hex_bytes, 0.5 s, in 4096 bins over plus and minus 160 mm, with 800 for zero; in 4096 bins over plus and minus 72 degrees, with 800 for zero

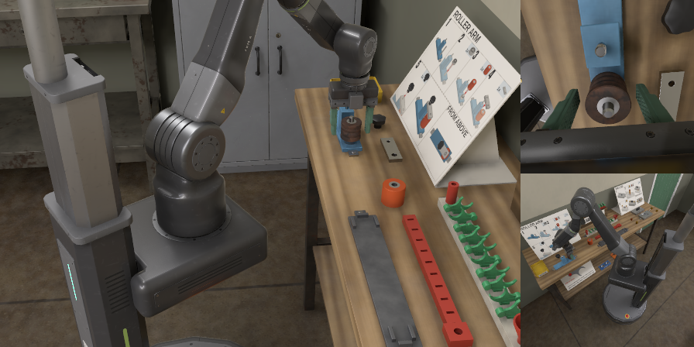R 209 839 1420, 0 100 0, 100 0 7, 72. Base. Camera 888, -1 56 83, 100 2 0

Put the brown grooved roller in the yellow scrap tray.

8038097FC800800800AAC800800800
